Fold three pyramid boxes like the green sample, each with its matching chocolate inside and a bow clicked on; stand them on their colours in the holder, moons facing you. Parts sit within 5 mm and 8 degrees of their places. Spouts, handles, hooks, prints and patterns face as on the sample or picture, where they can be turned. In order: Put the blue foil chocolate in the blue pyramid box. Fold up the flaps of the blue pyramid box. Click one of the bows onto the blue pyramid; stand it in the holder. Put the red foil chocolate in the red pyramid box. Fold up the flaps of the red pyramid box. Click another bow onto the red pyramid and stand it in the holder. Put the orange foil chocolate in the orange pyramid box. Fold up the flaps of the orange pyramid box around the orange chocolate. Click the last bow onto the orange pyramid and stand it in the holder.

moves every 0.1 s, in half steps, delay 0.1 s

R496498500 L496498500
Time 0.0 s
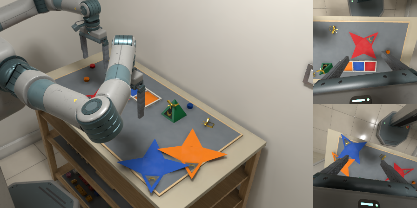C538 R475715513500600500422500562128e464656429 L431724612500600500422500562128e363670661

R498498500
R500500502502502500500
R501502506502506502500e508512503
R505506511504510504500e512522503
R508512517505512507500e517530508 L498498500
R514516521507516509500e521540510
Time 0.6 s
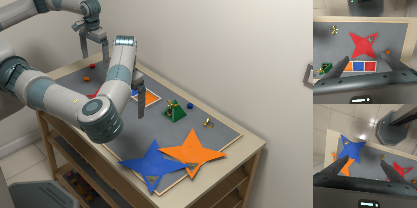C538 R475715514499600501423498564128e465657430 L431724612500600500422500562128e363670661

R519522528509520511500e523542512
R523526534511524511500e525550514
R526530543511528513500e530554521
R527534549511530515500e535558530
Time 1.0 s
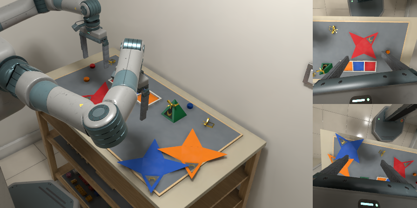C538 R478719518493600506430491571128e468663431 L431724612500600500422500562128e363670661

R529536555508532517500e541560536
R532540561506534519500e544558546
R534542568504534518500
R535542574502534516500
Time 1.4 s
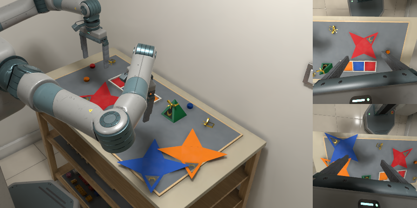C538 R483725526486598513445481581128e473672436 L431724612500600500422500562128e363670661

R537542580500534516500e550546569 Le502502496
R538542584498534516500
R538540586495534514500
R540538586493534511500e550532589
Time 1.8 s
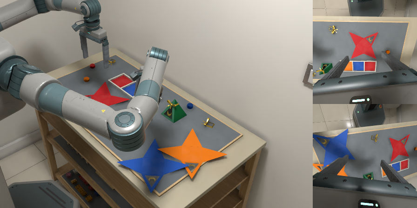C538 R490732538478596517464476590128e481680446 L431724612500600500422500562128e363670661

R540534586489534507500e548504589
R544528585488534503500e543478593 Le502506498
R548522583484536500500e543468597
R552516581482536496500e539462600 Le504502496
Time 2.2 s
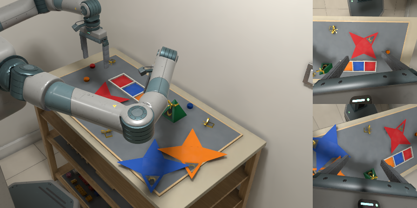C538 R496738551475596516481479596128e488684460 L431724612500600500422500562128e363670661

R553512571483534492500e531462595
R554504561483532490500e524458587
R555496552485532489500e520454582
R556490544485530485500e515454574
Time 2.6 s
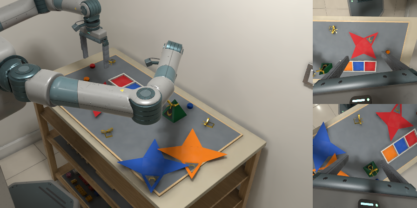C538 R505741564480597511500489599128e493677475 L431724612500600500422500562128e363670661

R557482538486528483500e510450565
R555480531488526483500e508450565
R554476525490524483500e505452557
R548474519491522485500e501454548
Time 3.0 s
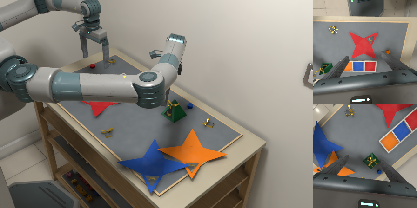C538 R514739570489599505515496599128e495670485 L431724612500600500422500562128e363670661

R543474512491520485500e500460542
R535476507493516487500e499468534
R528480505495512489500e499476528
R518484504497508492500e500484522
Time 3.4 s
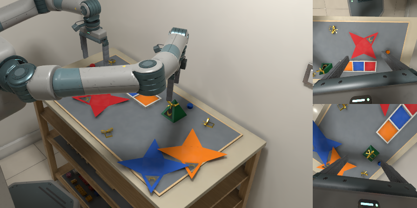C538 R522736573496600501526500597128e495663492 L431724612500600500422500562128e363670661

Re500490516
hold
hold
hold
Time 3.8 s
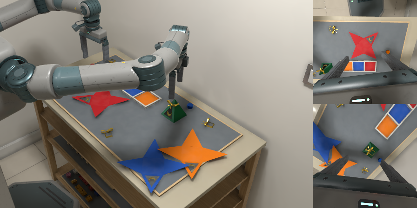C538 R524734573500600500530500596128e495661493 L431724612500600500422500562128e363670661

hold
hold
R496496500
R494494499
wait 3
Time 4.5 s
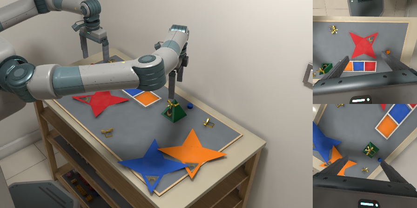C538 R524734574500600500529500596128e495660493 L431724612500600500422500562128e363670661

R505498511500506500487
R514500523500514500460
R532510543500526500469
R546526561500536500466
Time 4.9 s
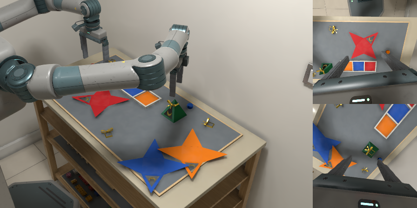C538 R525734575500600500532500595088e495660495 L431724612500600500422500562128e363670661

R559550576500544500500
R564576583500548498488
R563600580500546498500
R557616572500544498500
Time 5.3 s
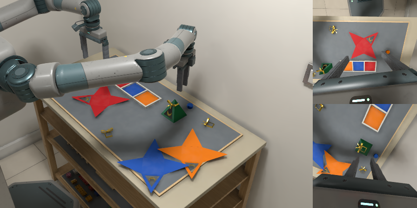C538 R533740586499600500551501586043e496663510 L431724612500600500422500562128e363670661

R548618561500536498500
R539612550500530498500
R527590537502522496500
R518564524502516496500
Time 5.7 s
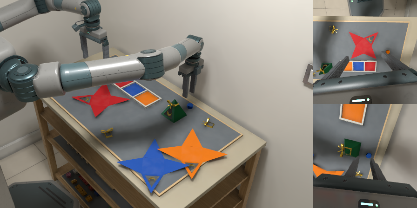C538 R542759596498600499569502573043e494674528 L431724612500600500422500562128e363670661

R509536513
hold
hold
hold
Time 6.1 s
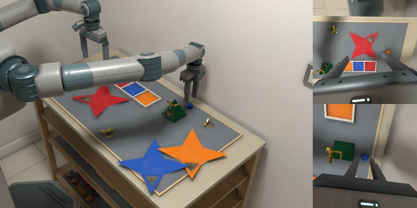C538 R545767599500600500573500568043e493680533 L431724612500600500422500562128e363670661

hold
R498512496
R499528494
R499546494e494528524
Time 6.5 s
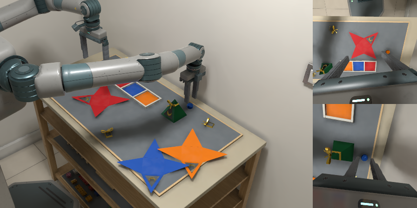C538 R545769599500600500574500568043e493681534 L431724612500600500422500562128e363670661

R498552496500498500500
R498544498
R496530498
R496516500
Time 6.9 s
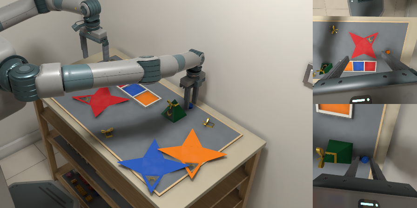C538 R545776599500600500573500568043e492684535 L431724612500600500422500562128e363670661

hold
hold
hold
R496496498498500498484
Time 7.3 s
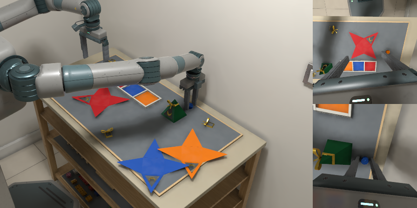C538 R545778599500600500573500568043e492686536 L431724612500600500422500562128e363670661

hold
hold
R496496500500500500500
hold
hold
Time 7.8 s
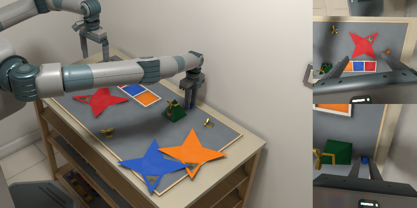C538 R545778599500600500573500568030e492685536 L431724612500600500422500562128e363670661

hold
R496488498
R496478498
R498458498
R496444498
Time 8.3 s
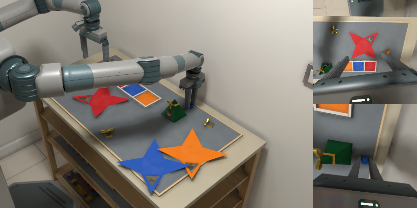C538 R545777599500600500573500568030e492685536 L431724612500600500422500562128e363670661

R496438500
R496444500
R496462498
R496478500
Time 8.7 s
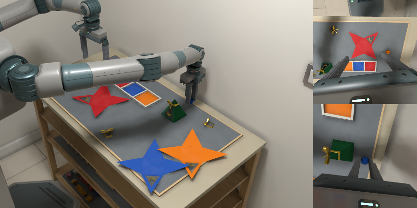C538 R545769599500600500573500568030e493680534 L431724612500600500422500562128e363670661

hold
R496494500
hold
hold
hold
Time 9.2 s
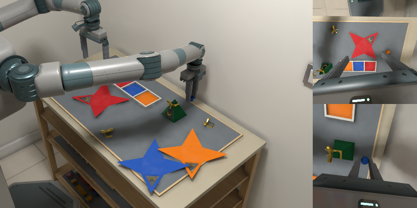C538 R545767599500600500573500568030e493679534 L431724612500600500422500562128e363670661

B500500499
B499496492
B496490478
B494482463
B491476449
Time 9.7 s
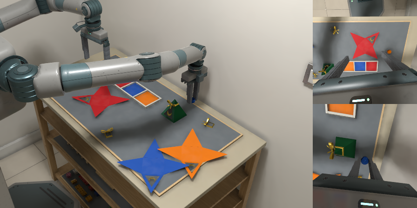C538 R548766592500600499575500566030e494679528 L434724609500600499423500564128e368670658

B489471438
B487468431
B487467429
B487468430
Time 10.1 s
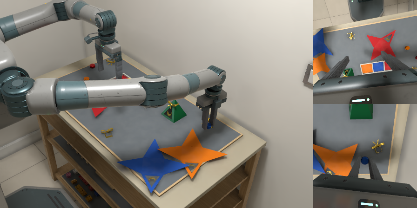C538 R562767541500600500585500552030e498679488 L453724577500600500436500577128e397670639

B488471434
B490474442
B492479454
B495486469
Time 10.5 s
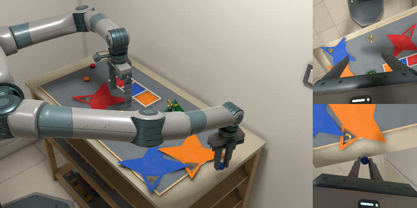C538 R567767484500600500594500535030e493679444 L467724540500600500452499588128e424670612

B498493484
hold
hold
hold
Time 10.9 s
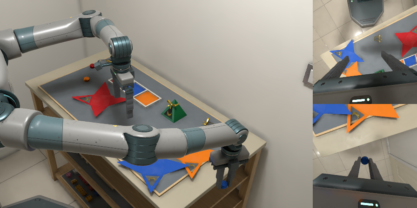C538 R566767467500600500596500529030e491679431 L470724529500600500457500590128e431670603

hold
hold
hold
hold
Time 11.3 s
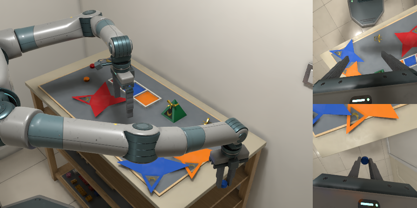C538 R566767467500600500596500529030e491679431 L470724529500600500457500590128e431670603

hold
R481492508500502500500 L505508511500492500490
R462486516500504500500 L518520520500480500463
R430476534500510500500 L538540540498460500500
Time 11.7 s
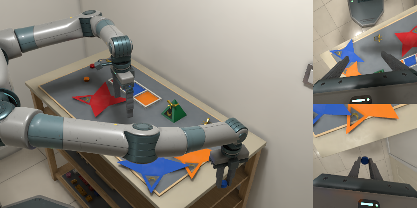C538 R566767467500600500596500529030e491679431 L470725529500600500457500590128e431670603

R399468551500514500500 L559560560498442500460
R371468566500518500500 L575578579496426500460
R352474576502520500500 L586590591496416500460
R342484581502522502500e487462469 L593598597496410500460
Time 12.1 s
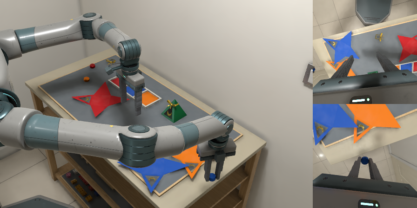C538 R553763474501600499597499523030e488672422 L479733537499600499434500575088e430676607

R337496583502524502500e493470487 L595600598496408500469
R335508583500524502500 L591594595496412502500
R335522583500522502500 L582586586498420502500
R346530578502522502500 L566568569498436500500
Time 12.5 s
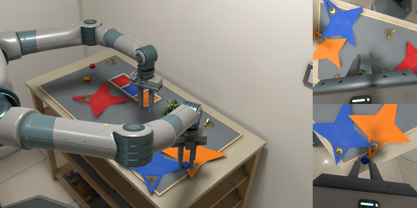C538 R529762486501600500599499510030e486667417 L493748552499600496406500535033e428685609

R359538571502520502500 L548548549500452500500
R386534555502516502500 L527528529500472498500
R416528540500510502500
R449516525500506502500
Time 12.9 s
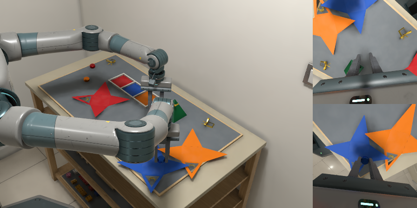C538 R507767498501600500600499499030e487667421 L502758561499600495400499506033e429690607

hold
hold
hold
hold
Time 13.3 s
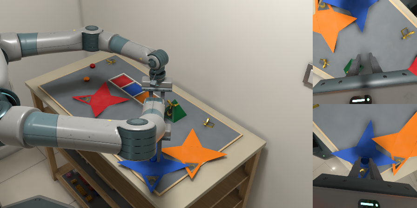C538 R501770501500600500600500496030e488668424 L503759562500600495400500504033e429690607

hold
hold
L496496502
R500498500 L494494501
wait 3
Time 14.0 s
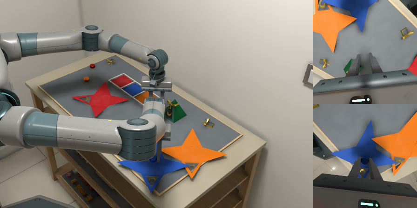C538 R501770501500600500600500497030e488668424 L503758562500600495400500504033e429690608

hold
R498508498
R498520496
R498534496e503516506
R498540498
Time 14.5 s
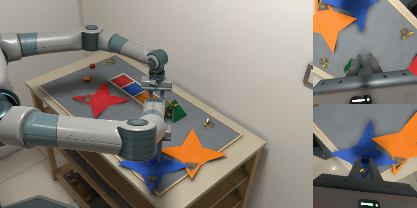C538 R501771500500600500600500497030e488669424 L503758562500600495400500504033e429690608

R498534500
R498524500
R498512500
hold
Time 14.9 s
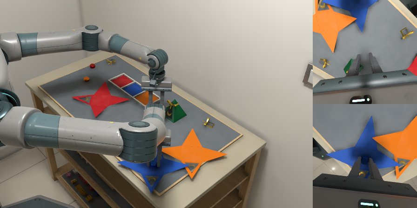C538 R501777500500600500600500497030e489672425 L503758562500600495400500504033e429690608

hold
hold
R496498502500500500510
R496498500500500500508
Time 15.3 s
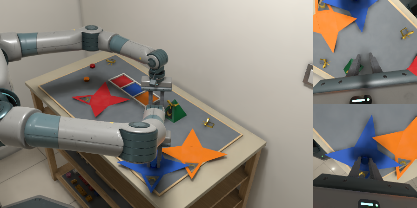C538 R501778500500600500600500497030e489672425 L503758562500600495400500504033e429690608

hold
hold
R498498502500500500509
hold
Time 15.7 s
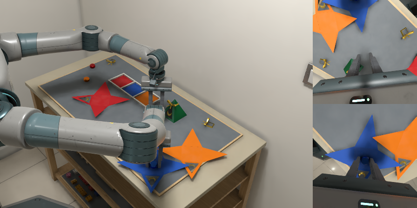C538 R501778500500600500600500497039e489672425 L503758562500600495400500504033e429690608

R498496502
hold
L496498500
R498490500 L489496489
R496480496500500500497 L478494476
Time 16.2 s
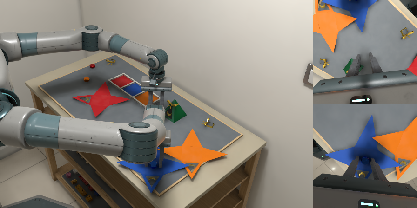C538 R501778500500600500600500497047e489672425 L503758562500600495400500504033e429690608

R496466478 L463492450
R494454455502500498500 L453490425
R494448417504500498493 L461500400
R491452385506500499489e450480373 L479514385
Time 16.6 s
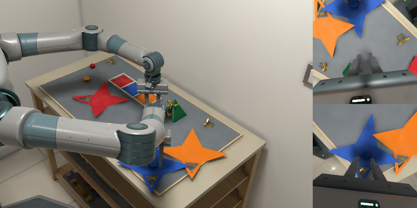C538 R501773496500600500600500497037e488670421 L498757554500600495400500504033e429690608

R491466365508502501500 L504534392498500502500
R489480362 L525548410
R489492386504502500500 L532552441
R492498419502500500500 L525546466
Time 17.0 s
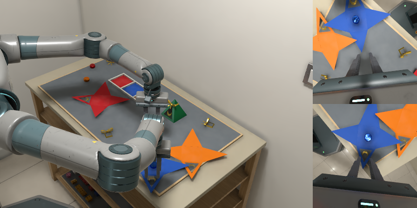C538 R500767475500600505600500496033e479668399 L499763537499600495400499504033e433693597

R492502453 L515528487
hold
R497500492500500500500
R496498498 L498500500
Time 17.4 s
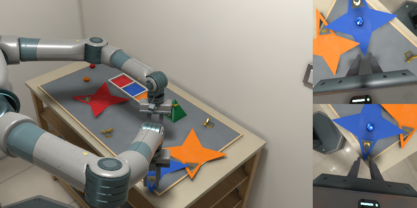C538 R499768467500600506600500496033e472670389 L502768534499600494400499504033e435696591

hold
hold
R498508500 L498508500
R498520500 L498522500500500498500
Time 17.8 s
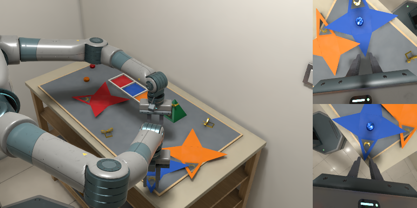C538 R499768467500600506600500496033e472670388 L502768534499600494400500504033e435696591

R498538500 L496538500
R498548500498500500500 L496548500
R500546502e516514522 L498546498
R499538506 L498540496
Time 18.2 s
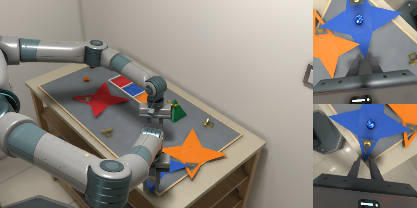C538 R499774467500600505600500496033e473672389 L502774534500600495400500504033e435699590

R499524510 L497524492
R494512516 L495512489
R488504517500502498500 L494504495500502500500
R476500524500506498500 L491500507500506500500
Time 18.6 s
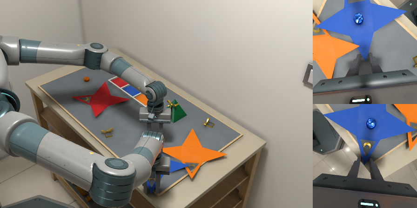C538 R499778468500600505600500496033e475674392 L502778533500600495400500504033e434702589

R457498534500514500500 L488498525500514500500
R437496546500520500500 L482498538500520500500
R426496555500524500500e523498536 L479498546500524500500
R422498557500526500500 L477498548500526500500
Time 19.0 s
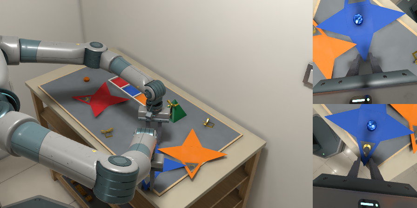C538 R493778474501600505599500488033e477674395 L500778536500600495401500511033e434702591

R433498548500522500500 L480496540500522500500
R448498535500518500500 L485496531500516500500
R468498521 L490498517500510500500
hold
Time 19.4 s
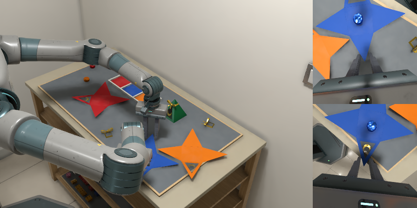C538 R483778481502600504597499477033e480674401 L498778542499600495403500523033e431701598

L496498504
hold
hold
L498496502
R498496500500500500504 L498496504500500500504
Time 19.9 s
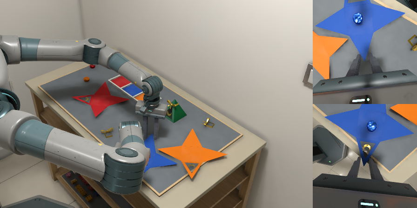C538 R482778482502600505597500475033e481674402 L497778543499600495403500524033e431701599

R496490498 L499492506
R498484496500500500513 L499484506500500498508
R501472494500494500500 L493472505498494498500
R508464497502486500531 L485462505498488498531
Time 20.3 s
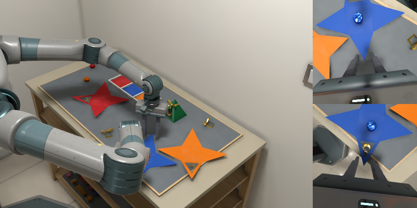C538 R482777481501600505597500476046e480674401 L498777544499600495403500524046e431701599

R526456504502470502500 L468456497496470498500
R543454512504454502539e498472500 L451454489496452498539
R566460522506434503500e505476513 L430462479494432499500
R580470530510420501522e510484523 L416470474490420499522
